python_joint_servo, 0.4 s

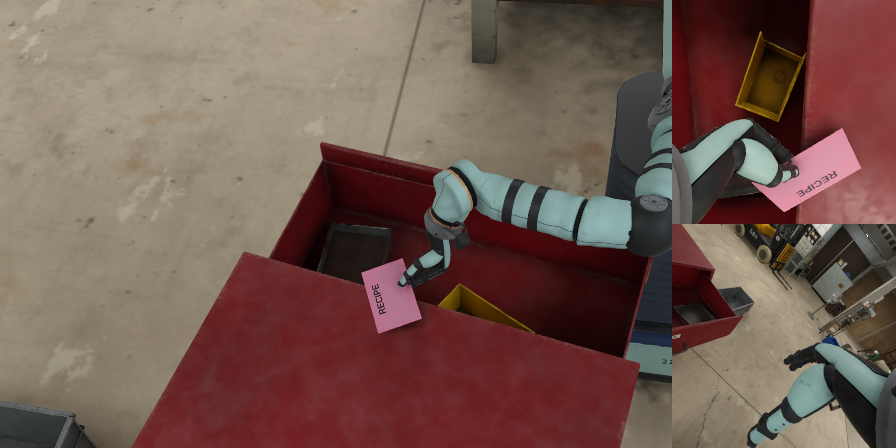R joints 163 47 -84 94 -108 116 -137, 405 20 486, 0 0 -100, 100 0 0, 81, tips 13 -10 103, 18 89 104, 3 90 105. L joints 63 104 -46 97 105 -85 -97, 552 567 214, 69 58 -42, 33 27 91, 0, tips 12 -32 104, 17 -42 105, 3 -43 104. Torso joints 126. Camera 329 1384 1471, 23 -58 -78, -97 -22 -12
right.servo_j([2.848, 0.826, -1.464, 1.641, -1.876, 2.023, -2.393])
right.gripper.move(0.081)
right.move_thumb(0.013, -0.010, 0.103)
right.move_index(0.018, 0.089, 0.104)
right.move_middle(0.003, 0.090, 0.105)
left.servo_j([1.102, 1.813, -0.800, 1.698, 1.826, -1.488, -1.686])
left.gripper.move(0.000)
left.move_thumb(0.012, -0.032, 0.104)
left.move_index(0.017, -0.042, 0.105)
left.move_middle(0.003, -0.043, 0.104)
torso.move(0.126)

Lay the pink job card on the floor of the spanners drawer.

left.servo_j([1.164, 1.817, -0.765, 1.708, 1.897, -1.612, -1.643])
left.move_thumb(0.014, -0.047, 0.099)
left.move_index(0.017, -0.035, 0.102)
left.move_middle(0.004, -0.040, 0.103)
